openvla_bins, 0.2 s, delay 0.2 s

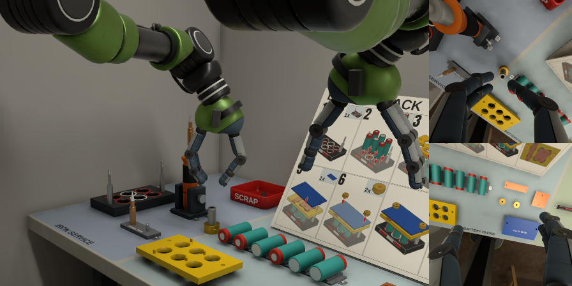R 192 32 745, 1 97 24, 87 10 -49, 126, tips 0 -75 146, 12 74 147, -12 74 147. L -3 63 1068, -10 97 20, 98 14 -15, 23, tips 0 21 145, 12 -20 147, -12 -20 147. Base. Camera 1178, 1 -98 -20

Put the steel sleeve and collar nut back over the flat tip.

128 128 128 128 128 128 255 128 128 128 128 128 128 128 128 128 128 128 128 128 128 128 48 128 128 128 128 128 128 128 128 128 128 128 128
